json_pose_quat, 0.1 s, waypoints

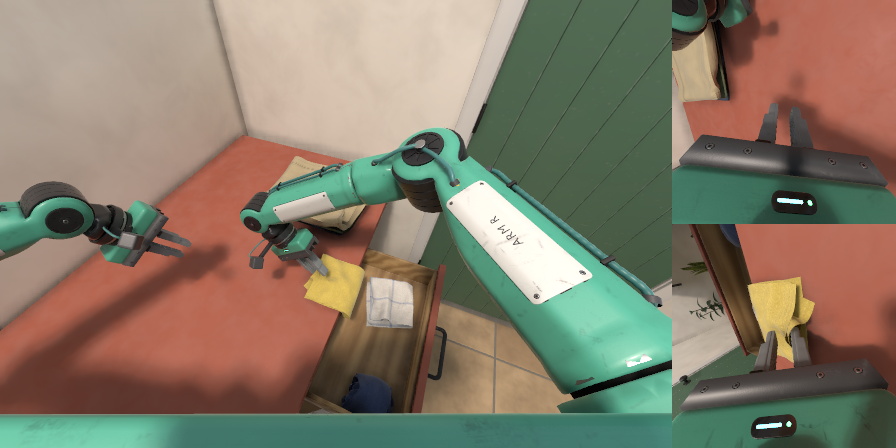R 501 44 854, -25 -59 -77, 29 71 -64, 19. L 485 339 973, 31 -39 -87, -68 55 -49, 17. Base. Head 0 48. Camera 134 3 1444, 67 0 -75, 0 -100 0
{"right": {"position": [0.501, 0.044, 0.854], "rotation": [0.068, -0.184, -0.921, 0.335], "gripper": 0.019}, "left": {"position": [0.485, 0.339, 0.973], "rotation": [0.062, -0.403, 0.878, -0.251], "gripper": 0.017}, "base": [0.000, 0.000, 0.000], "head": [-0.001, 0.839]}

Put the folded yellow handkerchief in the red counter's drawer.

{"right": {"position": [0.501, 0.047, 0.859], "rotation": [0.067, -0.184, -0.922, 0.333]}, "base": [0.000, 0.000, -0.001], "head": [-0.016, 0.839]}
